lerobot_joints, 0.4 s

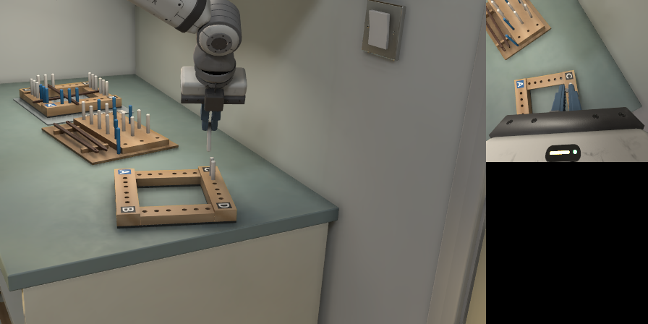R joints 9 33 86 35 57 -91, 692 6 942, 22 45 -87, 90 -45 0, 6. Torso joints 396. Base. Camera 107 -962 1303, 53 77 -36, 83 -55 5
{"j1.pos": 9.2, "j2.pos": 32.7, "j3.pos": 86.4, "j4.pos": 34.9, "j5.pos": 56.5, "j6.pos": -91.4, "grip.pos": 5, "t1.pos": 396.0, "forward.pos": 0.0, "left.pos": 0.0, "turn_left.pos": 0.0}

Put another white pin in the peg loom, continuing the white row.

{"j1.pos": 12.0, "j2.pos": 36.3, "j3.pos": 87.9, "j4.pos": 36.8, "j5.pos": 54.1, "j6.pos": -98.0, "grip.pos": 0, "t1.pos": 396.0, "forward.pos": 0.1, "left.pos": 0.0, "turn_left.pos": 0.0}
